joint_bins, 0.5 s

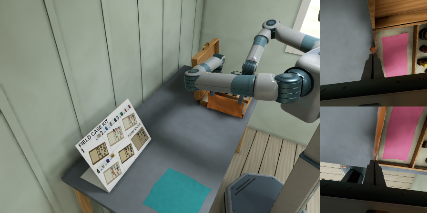R joints 96 11 -116 124 -100 66 -89, 409 0 136, 0 0 -100, 39 -92 0, 2. L joints 77 25 -89 99 77 -88 97, 587 74 136, 0 0 -100, 39 -92 0, 2. Torso joints 796. Base. Camera -280 1160 1045, 64 -47 -61, -59 -81 0

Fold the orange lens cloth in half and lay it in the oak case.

124 139 122 121 123 124 113 7 124 115 126 105 124 132 121 7 128 128 128 128
